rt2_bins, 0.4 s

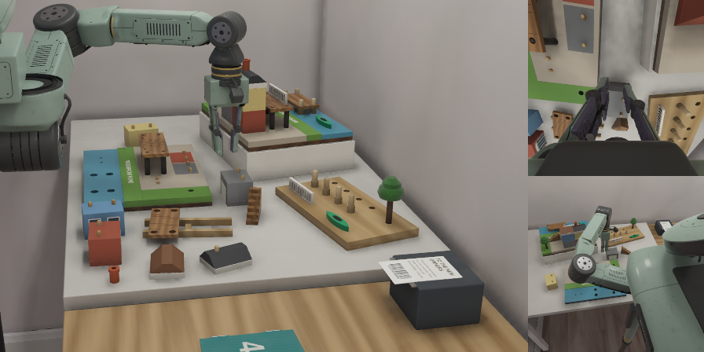R 615 194 104, -1 0 -100, 99 11 -1, 24. Base. Camera 337 -1395 645, 21 91 -36, 98 -22 2

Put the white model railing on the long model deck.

0 187 80 126 128 129 140 205 128 128 128
